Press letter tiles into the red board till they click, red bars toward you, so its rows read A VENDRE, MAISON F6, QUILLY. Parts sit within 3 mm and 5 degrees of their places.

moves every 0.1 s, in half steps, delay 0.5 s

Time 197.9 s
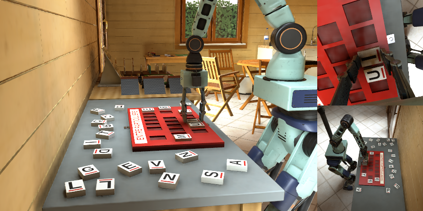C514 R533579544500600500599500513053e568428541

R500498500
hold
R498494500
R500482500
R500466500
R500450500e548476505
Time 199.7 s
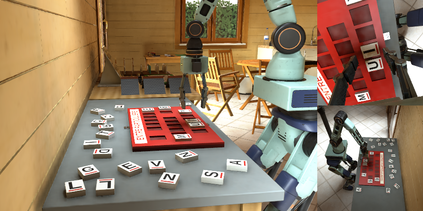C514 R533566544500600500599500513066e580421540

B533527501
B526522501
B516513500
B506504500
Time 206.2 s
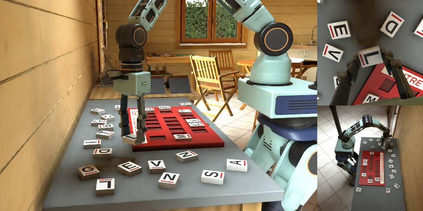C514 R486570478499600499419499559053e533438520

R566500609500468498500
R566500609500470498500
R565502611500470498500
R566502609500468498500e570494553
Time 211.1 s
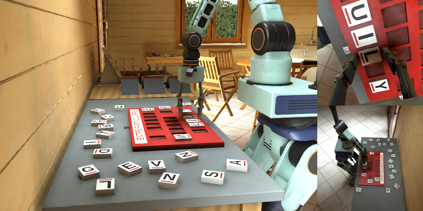C514 R531575555499600500400499490066e576429558

R445500378498540500500
R442500380498540502500
R442500380498540502500e441516445
R445500378500540500500e443520443
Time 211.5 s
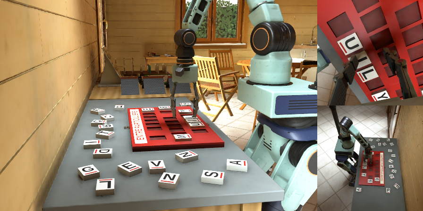C514 R520573531500600501401500516066e564427547

R445500378500540500500e444522437
R444500380500538502500
R442500380498540502500
R444500380498540502500
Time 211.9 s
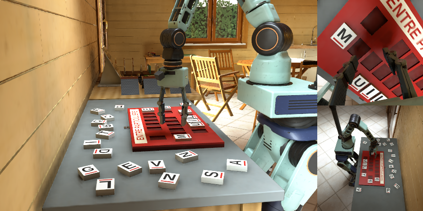C514 R509573508500600500409500542066e549429533

R442498380500538502500
R442498380500538502500
R444500382500538502500
R444500380500538502500
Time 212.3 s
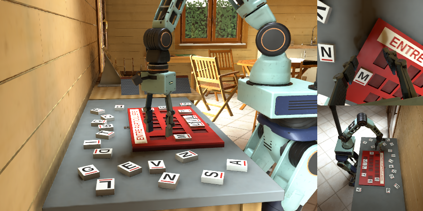C514 R496573481500600500426500567066e537435518

R445502378498538502500e469554425
R444502380498538502500e473560426
R447504389500536502500e479564425
R454508404499530504500
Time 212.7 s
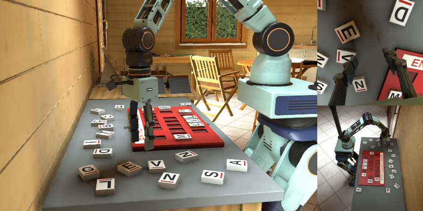C514 R482573452501600501452500588066e528443501

R468512431499522504500
R480512462498514502500
R491506484498506502500
hold
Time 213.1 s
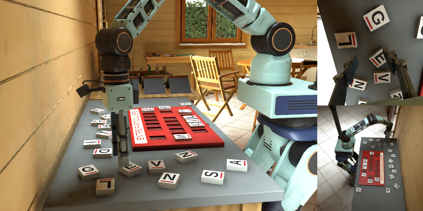C514 R472573429501600500476500597066e522457484

hold
hold
hold
R498514500
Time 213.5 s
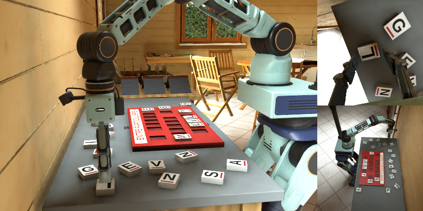C514 R467576419501600500488500599066e520465476

R498528498
R498532498
R498526500500500500478
R498516500
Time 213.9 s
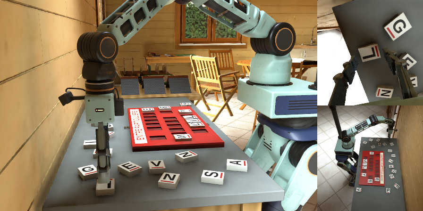C514 R467575419500600500488500599066e520465476

hold
hold
hold
hold
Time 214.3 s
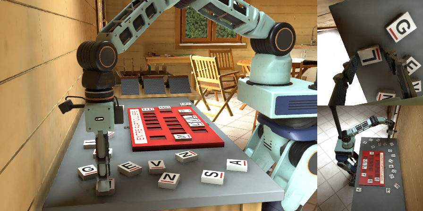C514 R466581419500600500488500599065e519469475

hold
hold
R502480500
R502458502
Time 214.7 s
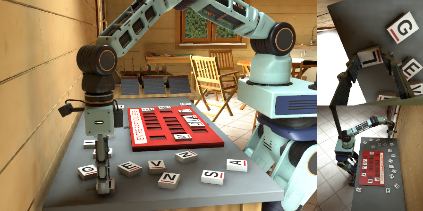C514 R466582419500600500488500599053e519469475

R507450518500504500500
R516460537500512500500
R526470568500520500500
R538480596500528498500
R546490616500534498500e529428566
R551496623500536498500e533434567
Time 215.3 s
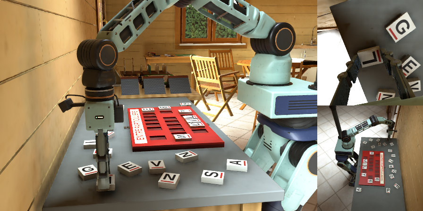C514 R467576419500600499488500599053e521464477

R549498621502536498500e536444557
R549500621502536498500
R549500621500536498500
R551500625500536498500
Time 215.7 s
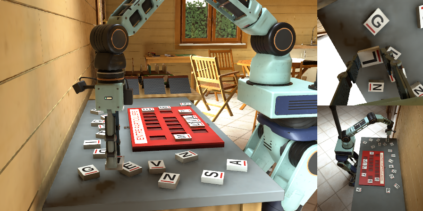C514 R474571436499600499506501600053e527448489

R550500619500534498500
R548500618502534498500
R549500623502536498500
R549500621500536498500
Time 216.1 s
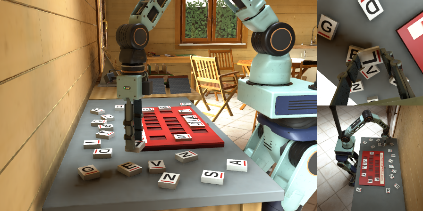C514 R485570463499600499532501595053e536436501

R551500621500536498500
R550500619502536498500
R549500623502536498500
R547500620500536498500e532490550
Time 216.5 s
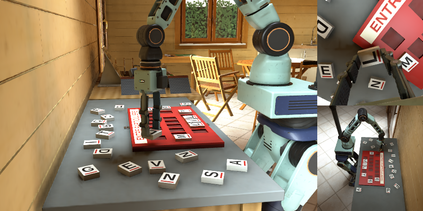C514 R496570489499600499556501583053e545428511

R549500621500536500500e531494552
R549502621502536500500e528496548
R548502616502534498500
R547502620502534498500
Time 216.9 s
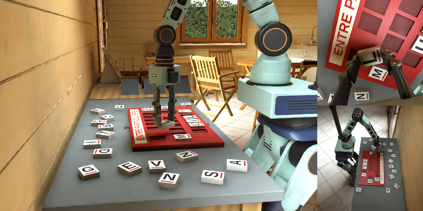C514 R507571516499600499577501564053e553424521

R546502616502534498500
R544502605502532498500
R531504577502522500500
R518508548502514500500
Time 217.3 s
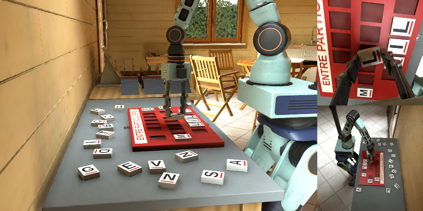C514 R518571543499600499591501540053e560423532

R508514522
R501520506
R500514500
R500504498500500500500
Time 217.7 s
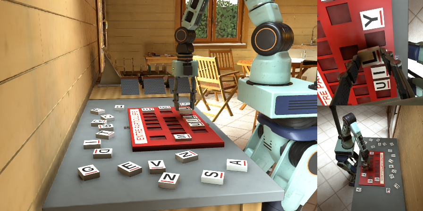C514 R529572568499600499599501516053e564425542

R500500498
hold
hold
hold
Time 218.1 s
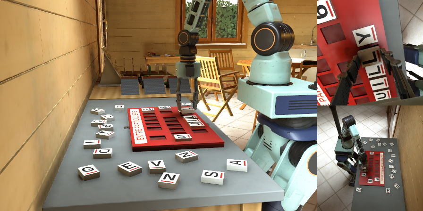C514 R530575571500600500599500513053e562427544

R500508500
R502518500
R502520500
R500518500
R500516500
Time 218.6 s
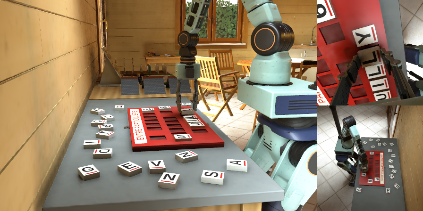C514 R530575571500600500599500513053e562427544

R500516500
R500518500
R500520502
R500522500
